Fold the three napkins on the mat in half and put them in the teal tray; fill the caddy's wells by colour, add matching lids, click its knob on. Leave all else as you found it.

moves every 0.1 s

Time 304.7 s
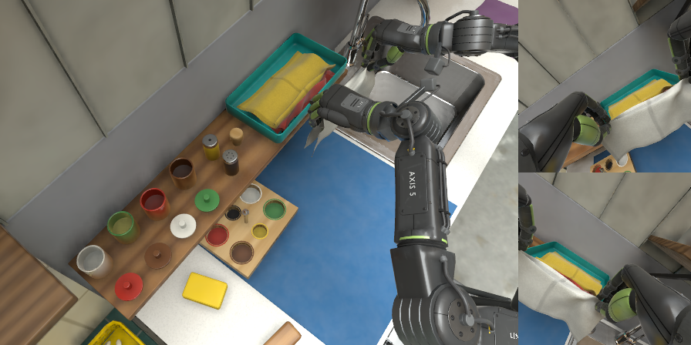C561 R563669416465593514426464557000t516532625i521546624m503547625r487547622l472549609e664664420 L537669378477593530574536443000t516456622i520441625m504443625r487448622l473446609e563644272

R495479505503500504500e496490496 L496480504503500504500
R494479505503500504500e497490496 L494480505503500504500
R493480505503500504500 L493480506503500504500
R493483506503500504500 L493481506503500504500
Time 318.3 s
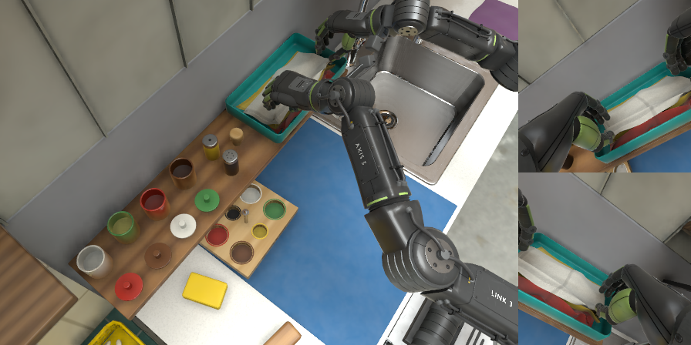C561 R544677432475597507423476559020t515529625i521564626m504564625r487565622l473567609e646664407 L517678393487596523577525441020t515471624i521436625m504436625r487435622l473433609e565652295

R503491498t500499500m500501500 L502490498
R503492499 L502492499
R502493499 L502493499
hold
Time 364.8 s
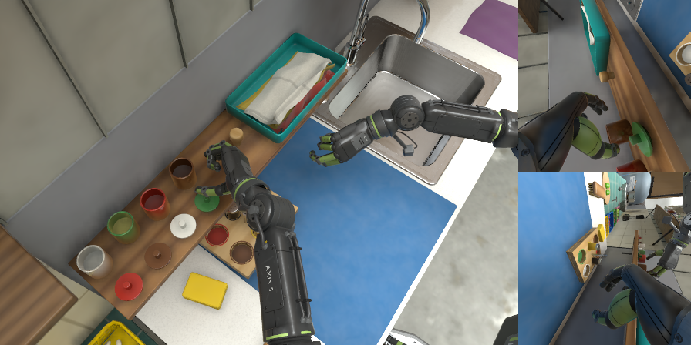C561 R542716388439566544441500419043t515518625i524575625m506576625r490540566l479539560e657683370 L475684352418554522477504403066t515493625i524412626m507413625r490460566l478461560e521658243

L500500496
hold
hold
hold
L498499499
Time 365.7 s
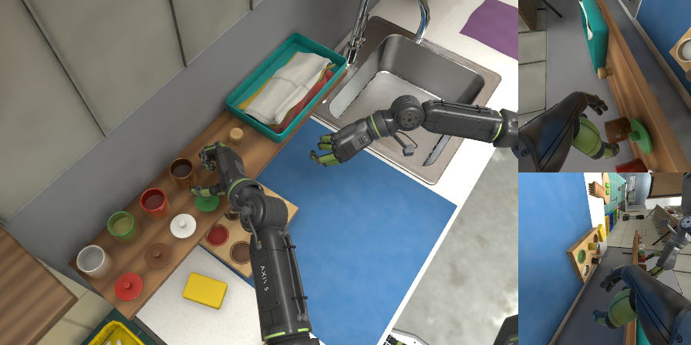C561 R542716388439566544441500419043t515518625i524575625m506576625r490540566l479539560e657683370 L471685352418554521477504403064t515492625i524413626m506414625r490460566l478461559e521659244

L489502501t500501500m500499500r500500501l501500500
L489502501t500502500r500500501
L490502501
L491501500
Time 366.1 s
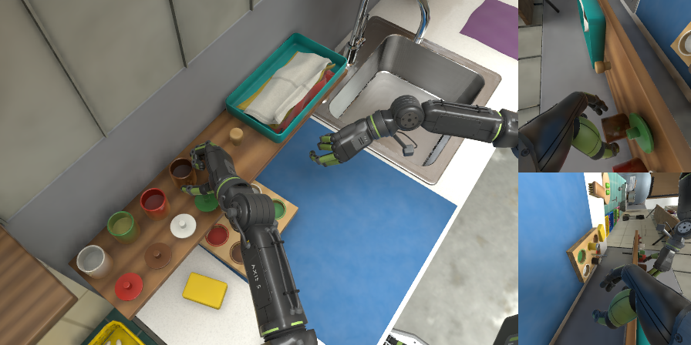C561 R542716388439566544441500419043t515518625i524575625m506576625r490540566l479539560e657683370 L466687354419554521477504403065t515493624i524413626m506413625r490460566l479461559e523662248

L491501500t500499500i500498500m500501500
L493502499t501500500i500500499m500501500
L495501499t501500500m500500499
L497500498t500501500i500501500m500499500
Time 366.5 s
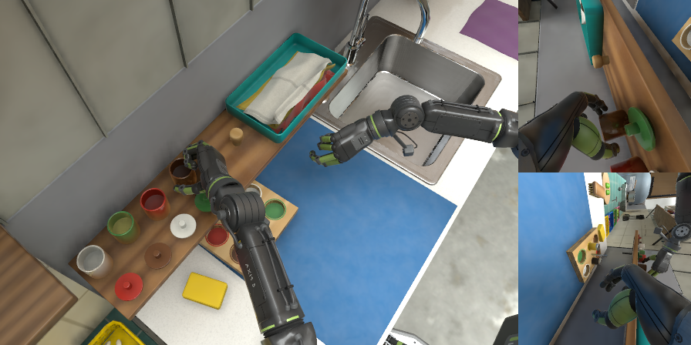C561 R542716388439566544441500419043t515518625i524575625m506576625r490540566l479539560e657683370 L462688354418554521477504403064t515493624i524413625m506414625r490460566l479461559e524664251

Lm500499500
hold
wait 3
L502498497
hold
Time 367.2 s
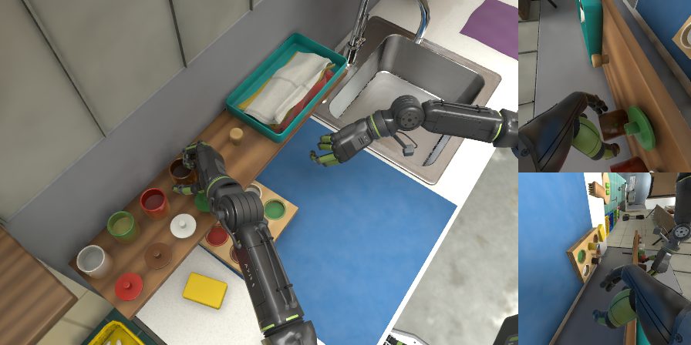C561 R542716388439566544441500419043t515518625i524575625m506576625r490540566l479539560e657683370 L462688354418554522477504403065t515493624i524414626m506413625r490460566l479461559e524664251

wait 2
Lt500498500m500501500
Lt500493500i500503500m500504500r500500498l500500499
L502500498t500495500i500504500m500505500r500500499l500500501
Lt500496500i500504500m500505500r500500501
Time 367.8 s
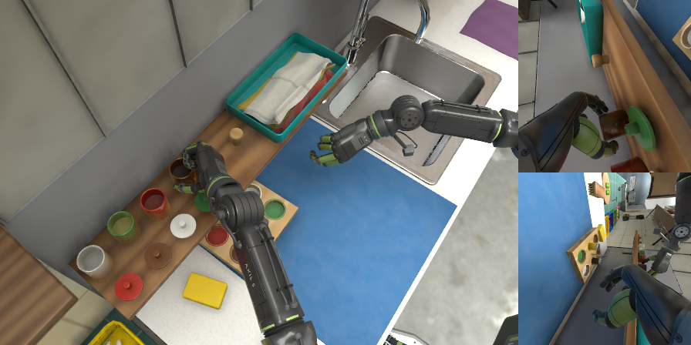C561 R542716388439566544441500419043t515518625i524575625m506576625r490540566l479539560e657683370 L462688354418554522477504403057t515488624i524417626m506417625r490460565l479461559e524664251

Lt500496500i500504500m500505500r500500501l500500501
L501499497i500505500m500505500
Lt500496500i500505500m500505500
Lt500501500i500505500m500501500
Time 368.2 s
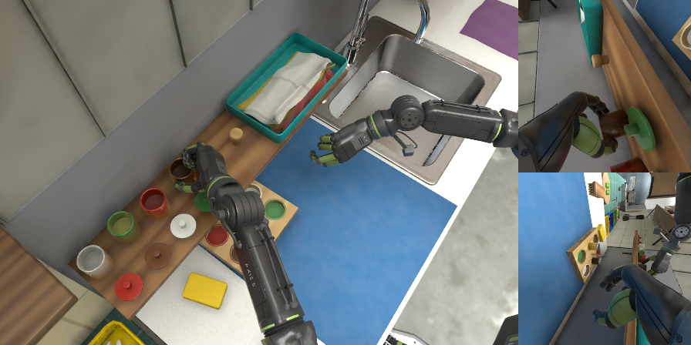C561 R542716388439566544441500419043t515518625i524575625m506576625r490540566l479539560e657683370 L462688355418554522477504403049t515486625i524422626m506421625r490460566l479461560e524665251

Li500506500
Lt500499500i500501500m500501500
Lt500490499i500502499m500504499r500500499l500500498
Lt501483498i499505499m500507499r500500497
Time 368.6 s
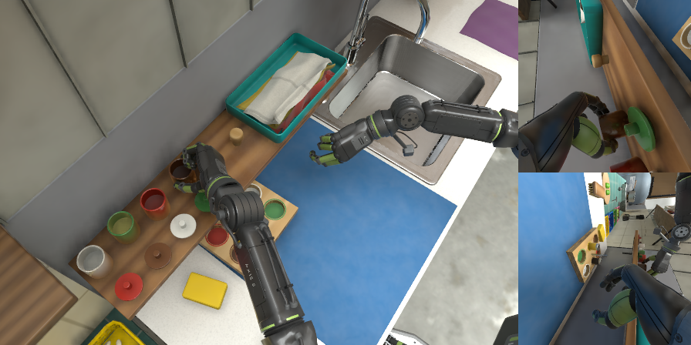C561 R542716388439566544441500419043t515518625i524575625m506576625r490540566l479539560e657683370 L462688354418554521477504403048t515485624i524424625m506422625r490460566l478461559e524665251

Lt501481497i499508499m500508498l501500497
Lt501483497m500509498r500500497
Lt501482497i499510499m500510498r500500497l501499497
Li499510498r500500497
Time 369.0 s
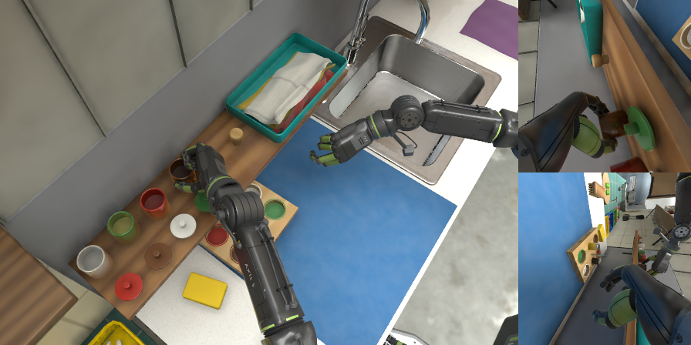C561 R542716388439566544441500419043t515518625i524575625m506576625r490540566l479539560e657683370 L462688354418554521477504403046t515484624i524424626m507423625r490460562l479460556e524665251

Lr500500497l500500498
Lr500500497l500500498
hold
Lr500499498l500499498
hold
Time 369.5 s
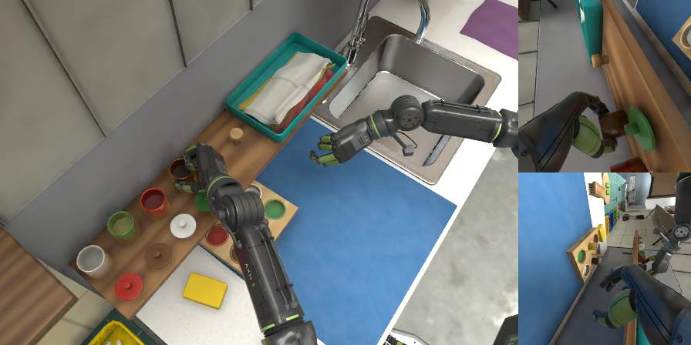C561 R542716388439566544441500419043t515518625i524575625m506576625r490540566l479539560e657683370 L462688354418554521477504403046t515484624i524424625m507423625r490460558l479460553e524665251

L501497497
L502494497r499499499l500499499
L502491497
L502489496
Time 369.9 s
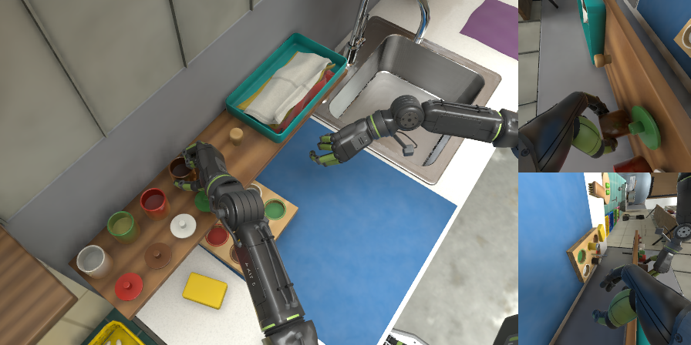C561 R542716388439566544441500419043t515518625i524575625m506576625r490540566l479539560e657683370 L462686354418554521477504403046t515484624i524424625m507423625r490459557l478459552e524664251

L503488496i499509499r500499499l500500499
L503488496
L503489496
L504490495500501500500
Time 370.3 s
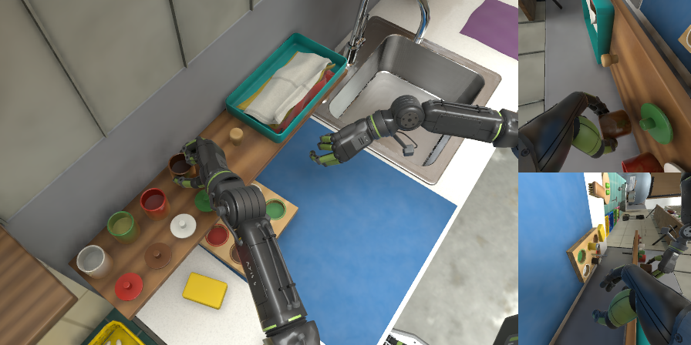C561 R542716388439566544441500419043t515518625i524575625m506576625r490540566l479539560e657683370 L463681354418554522477504403046t515484624i524424626m507423625r490458556l478458551e525662251

L506490494
L508490492500501500500
L509492491500502500500
L509494491500502500500e496493491
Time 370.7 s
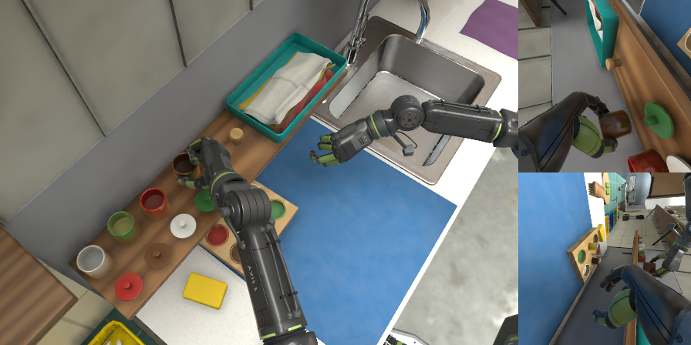C561 R542716388439566544441500419043t515518625i524575625m506576625r490540566l479539560e657683370 L466678352419554523475504403046t515484624i524424626m507423625r490458556l478458551e523659246

L510496489500502500500
L512497488500503500500
L514499486500504500500
L516498484501505500500
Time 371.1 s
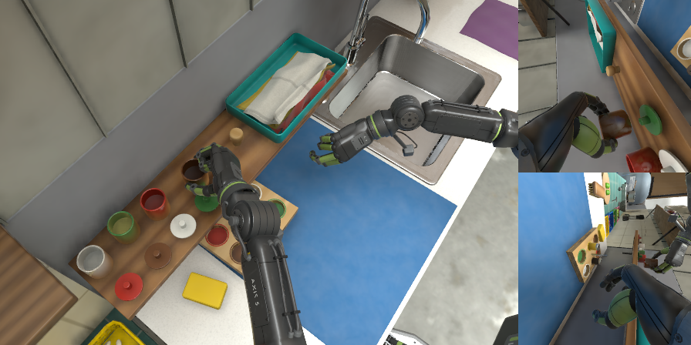C561 R542716388439566544441500419043t515518625i524575625m506576625r490540566l479539560e657683370 L471677348420553527470504405046t515484624i524424626m507423625r490458556l478458551e519656238

L517498483500505500500
L517499483500505499500
L517499484500506499500
L516499484500506500500e495497482
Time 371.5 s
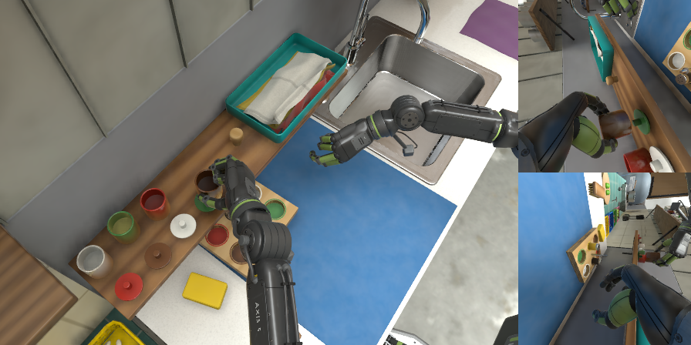C561 R542716388439566544441500419043t515518625i524575625m506576625r490540566l479539560e657683370 L479677341423553535461504408046t515484624i524424626m507423625r490458556l478458551e515655228

L516500484500505500500
L516501485500505500500
R500498498 L515501485500506500500
L515502484500506499500
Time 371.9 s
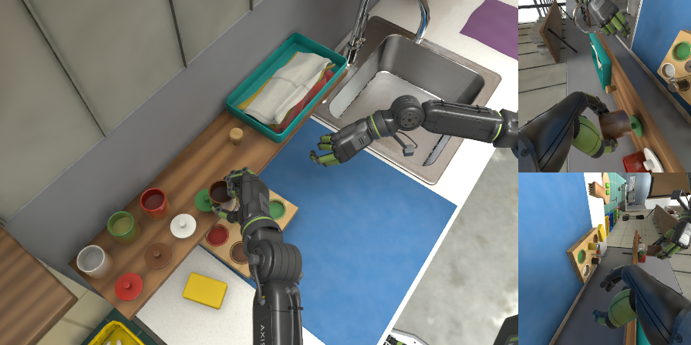C561 R542716388439566544441500419043t515518625i524575625m506576625r490540566l479539560e657684370 L486678335426553541454504412046t515484624i524424626m507423625r490458556l478458551e513654220

L514503484500506499500
L513504486500505500500
L511505488499505500500
L510505490499506500500
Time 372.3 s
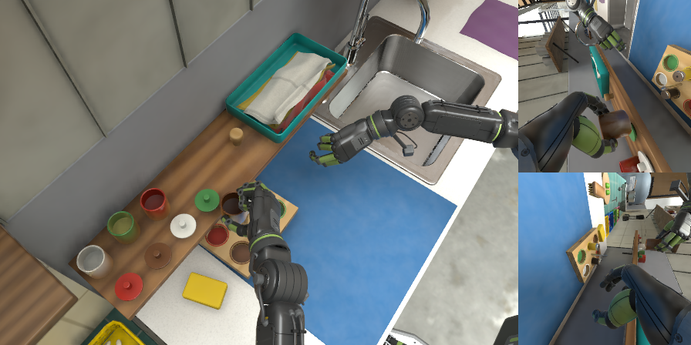C561 R542716387439566544441500419043t515518625i524575625m506576625r490540566l479539560e657684370 L491680330430554547446504416046t515484624i524424626m507423625r490458556l478458551e512656212

L507507492500505500500
L506511493500505500500
L504515494500505500500e498506494
L504518494500505500500
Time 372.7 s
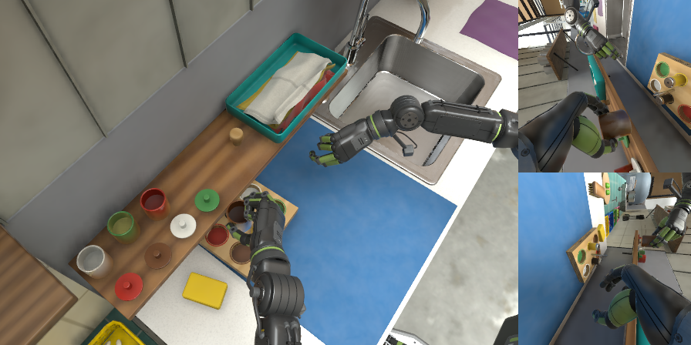C561 R542716387439566544441500419043t515518625i524575625m506576625r490540566l479539560e657684370 L493685328433553552441504420046t515484624i524424626m507423625r490458556l478458551e511658209

L504519494500505500500
L503521495500505499500
L502522497500505499500
L501521497500505500500
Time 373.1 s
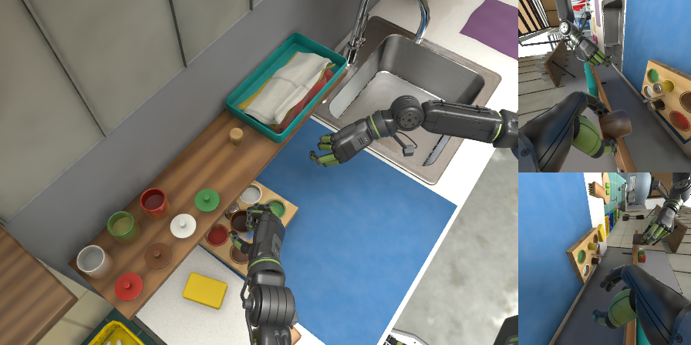C561 R542716387439566544441500419043t515518625i524575625m506576625r490540566l479539560e657684370 L494694327438554557435504424046t515484624i524424626m507423625r490458556l478458551e509664206

L501521497500504500500
L501522498500504500500
L500522499500505500500e498513502
L499522499500505500500e498516503
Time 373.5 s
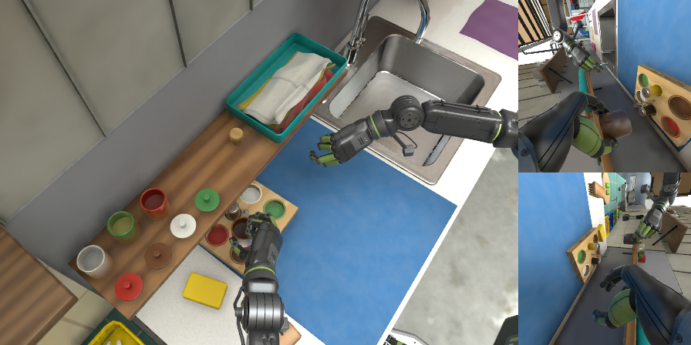C561 R542716387439566544441500419043t515518625i524575625m506576625r490540566l479539560e657683370 L494706327442554561429504430046t515484624i524424626m507423625r490458556l478458551e508669206

L499523499500505500500e498520503
L499523499500504500500
L499521499501504500500
L500522499500504500500
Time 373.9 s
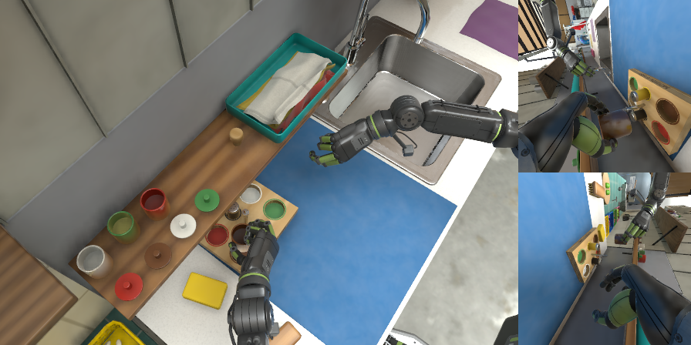C561 R542716387439566544441500419043t515518625i524575625m506576625r490540566l479539560e657683370 L494717327447554565425504434046t515484624i524424626m507423625r490458556l478458551e508678206

L500520499500503501500
L500518500500503501500
L500517500
L499516500501502500500
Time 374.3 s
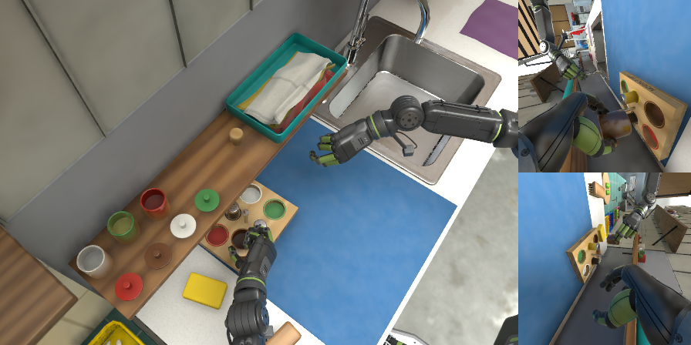C561 R542716387439566544441500419043t515518625i524575625m506576625r490540566l479539560e657683370 L493725328448554567422504437046t515484624i524424626m507423625r490458556l478458551e508687207

L500515500
L499516500500501500500
L499515500500502500500
L499515500
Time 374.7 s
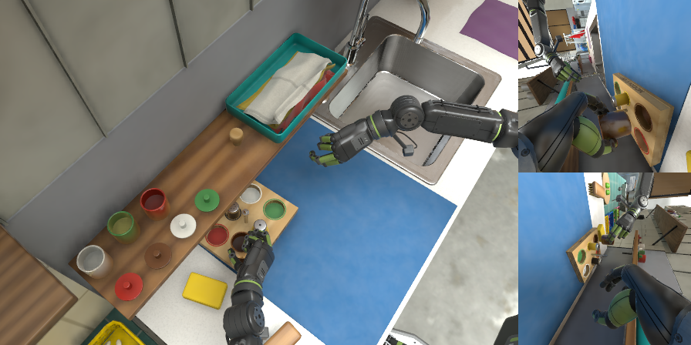C561 R542716387439566544441500419043t515518625i524575625m506576625r490540566l479539560e657683370 L492733328450554568421504439046t515484624i524424626m507423625r490458556l478458551e509695208

L500514500500501500500e502510506
L500512500
L500510500500501500500
L500508499
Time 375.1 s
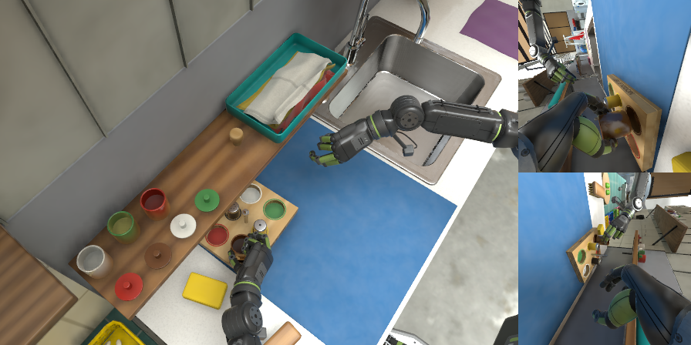C561 R542716387439566544441500419043t515518625i524575625m506576625r490540566l479539560e657683370 L492738329451554569420504440046t515484624i524424626m507423625r490458556l478458551e510699210

L500505499
L500503499
hold
L501499499
hold
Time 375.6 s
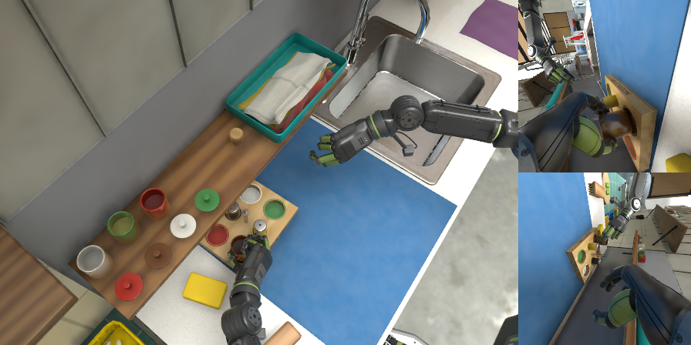C561 R542716387439566544441500419043t515518625i524575625m506576625r490540566l479539560e657683370 L492740329451554569420504440046t515484624i524424626m507423625r490458556l478458551e511701210

hold
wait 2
Lt502482497m499510497r500499500
L500498500
hold
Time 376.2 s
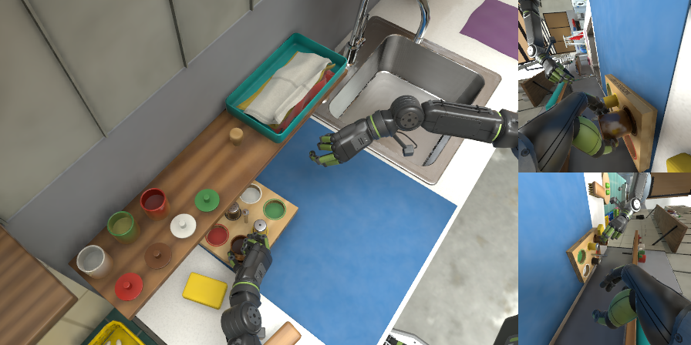C561 R542716387439566544441500419043t515518625i524575625m506576625r490540566l479539560e657683370 L491740329451554569420504440046t516484624i524424626m506424625r490457556l478458551e511701210

hold
hold
L501499498
L501500498t499482497m500509498
L501500498
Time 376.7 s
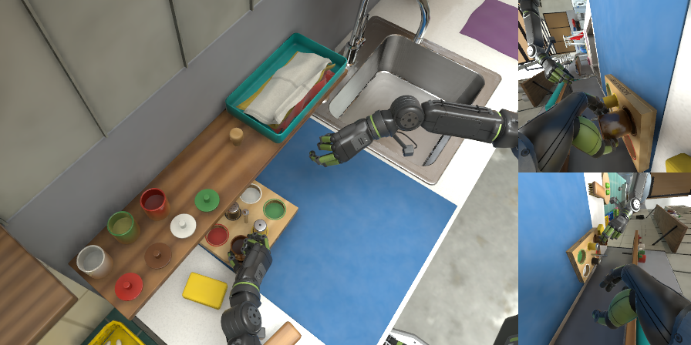C561 R542716387439566544441500419043t515518625i524575625m506576625r490540566l479539560e657683370 L492741329451554569420504440046t516484624i524424626m506424625r490457556l478459551e511701210

L501500498
L501501499
L501503499
L501504499
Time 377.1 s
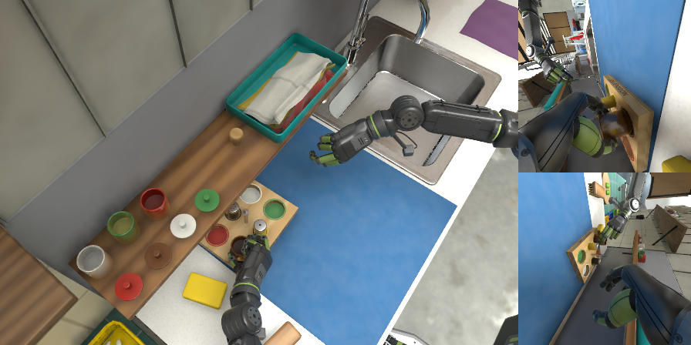C561 R542716387439566544441500419043t515518625i524575625m506576625r490540566l479539560e657683370 L492742329451554569420504440046t516484624i524424626m506423625r490457556l478459551e511702210

L501503498
L501502498
L500502498
hold
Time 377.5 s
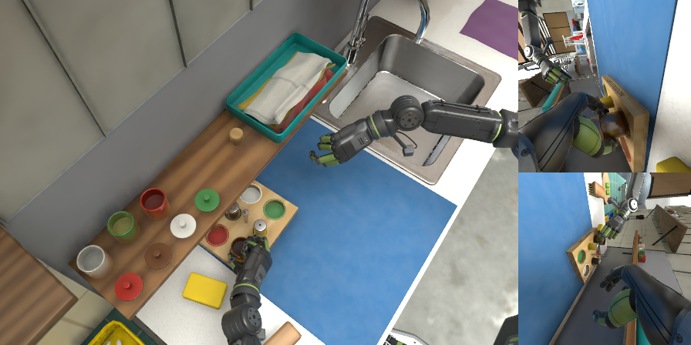C561 R542716387439566544441500419043t515518625i524575625m506576625r490540566l479539560e657683370 L492744329451554569420504440046t516484624i524424626m506423625r490457556l478459551e512703210

L501499499
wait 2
L501499499
L500501499
L500502498
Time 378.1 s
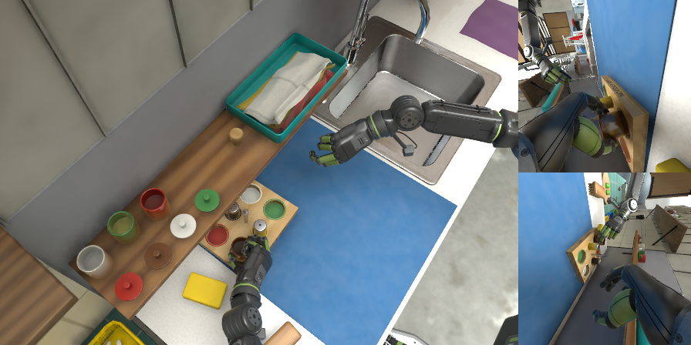C561 R542716387439566544441500419043t515518625i524575625m506576625r490540566l479539560e657683370 L492744329451554569420504440046t516484624i524424626m506423625r490457556l478459551e512704211

L501502498
L501502499
L501503499
L501503499
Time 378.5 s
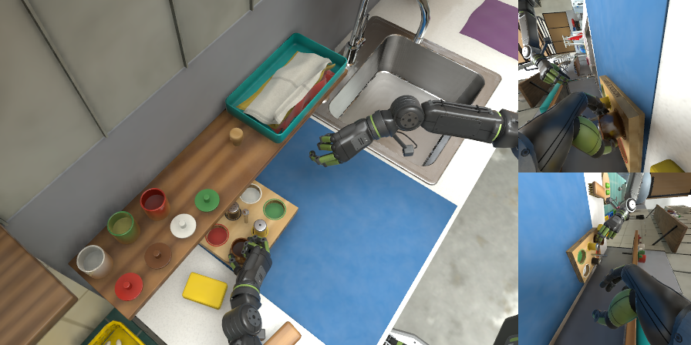C561 R542716387439566544441500419043t515518625i524575625m506576625r490540566l479539560e657683370 L492746329451554569420504440046t516484624i524424626m506423625r490457556l478459551e512705211

L501502499
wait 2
Lt500491499i500504500m500505499
Lt501500500i501500500m500501500
Lt500502500i500498500m500498500
Lt500504500i500496500m500496500
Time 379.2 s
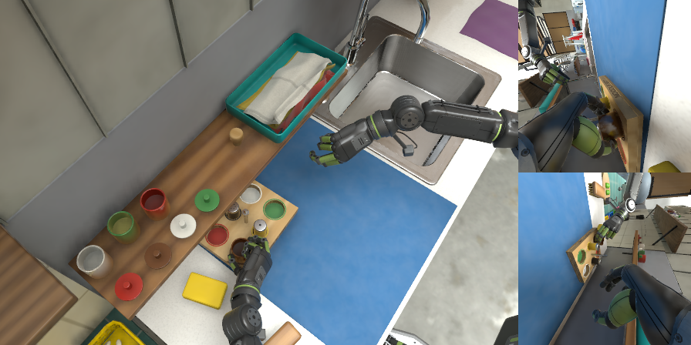C561 R542716387439566544441500419043t515518625i524575625m506576625r490540566l479539560e657684370 L492747329451554569420504440049t515486624i524423626m506422626r490457556l478459551e512706211

Lt500506500i499492500m500492500r500501502l500501501
Li500493500m500494500r500502504l501503503
Lt501502500i500496500r500501503l501502505
Lr500501506
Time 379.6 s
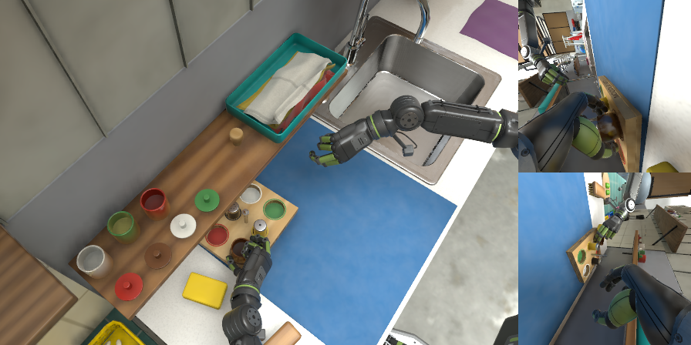C561 R542716387439566544441500419043t515518625i524575625m506576625r490540566l479539560e657683370 L492747329451554569420504440061t515491624i523415626m506415626r490459559l479461554e512706211

L500497498
L500495498r500501505l500500502
L501492498t500501500r500500502
L502489498r500500502l500500502
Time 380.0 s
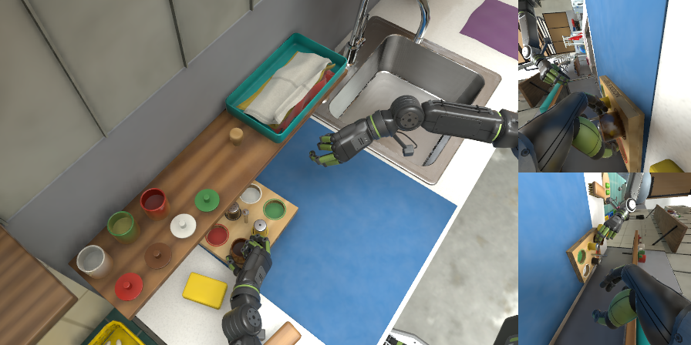C561 R542716387439566544441500419043t515518625i524575625m506576625r490540566l479539560e657683370 L492746329451554569420504440061t515491624i523415626m506415626r490460565l478461557e512705210

L502486497i500499500
L501484497l501500502e496488500
L502482497m500499500
L502481496500499500500
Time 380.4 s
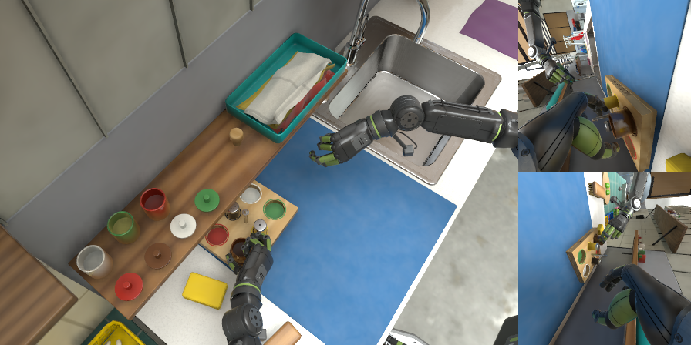C561 R542716387439566544441500419043t515518625i524575625m506576625r490540566l479539560e657683370 L492739328451554569420504440062t515492624i524414626m506415625r490460566l479461559e510700209

L503480495500497500500t500501500
L504477494500495500500
L505475493500493499500e494460497
L504474493499491499500e495449501
